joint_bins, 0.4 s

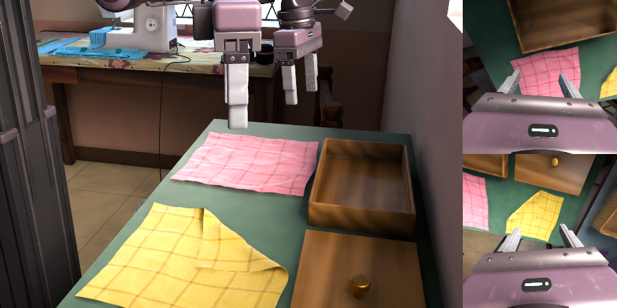R joints 99 49 -123 119 -64 -7 139, 379 -203 246, 0 0 -100, 30 -95 0, 81. L joints -10 -1 0 108 -30 -91 11, 412 180 151, 11 -1 -99, -30 -95 -2, 80. Torso joints 931. Base. Camera 514 -739 428, -23 88 -41, 97 25 -1

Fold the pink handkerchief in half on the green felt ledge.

100 79 122 124 145 102 110 153 101 127 148 137 94 144 82 154 129 128 128 128
